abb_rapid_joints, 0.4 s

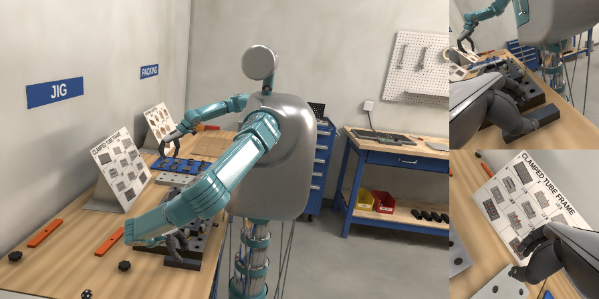R joints 71 71 -87 113 56 -43 34, 462 -300 168, 0 0 -100, 94 35 0, 30, tips 15 24 124, 24 70 125, 7 70 125. L joints 51 65 -90 86 133 -70 -87, 242 296 54, -50 -16 -85, -1 98 -18, 38, tips 15 -21 124, 24 -73 126, 6 -73 126. Torso joints 430. Base. Camera 47 1239 733, 9 -95 -30, -99 -12 10
T_ROB_R: MoveAbsJ [71.2,71.0,-87.5,113.2,55.8,-43.5,34.3], vmax, fine, tool0;
T_ROB_R: g_MoveTo 30.3;
T_ROB_R: Set_thumb [15.2,24.3,124.0];
T_ROB_R: Set_index [24.1,69.6,125.1];
T_ROB_R: Set_middle [7.0,69.5,125.3];
T_ROB_L: MoveAbsJ [50.5,64.9,-90.2,85.9,132.8,-69.7,-87.2], vmax, fine, tool0;
T_ROB_L: g_MoveTo 37.8;
T_ROB_L: Set_thumb [15.3,-20.5,124.5];
T_ROB_L: Set_index [23.9,-73.4,125.7];
T_ROB_L: Set_middle [6.3,-73.2,125.6];
Set_torso [429.9];
Set_base [0.0,0.0,0.0];

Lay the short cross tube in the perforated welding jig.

T_ROB_R: g_MoveTo 30.0;
T_ROB_R: Set_thumb [15.4,23.5,124.0];
T_ROB_R: Set_middle [6.9,69.6,125.3];
T_ROB_L: MoveAbsJ [49.8,63.8,-90.1,84.4,132.6,-69.4,-88.0], vmax, fine, tool0;
T_ROB_L: g_MoveTo 34.1;
T_ROB_L: Set_thumb [15.3,-22.5,124.4];
T_ROB_L: Set_index [23.9,-71.4,125.7];
T_ROB_L: Set_middle [6.3,-71.2,125.6];
Set_base [-0.1,0.0,0.0];
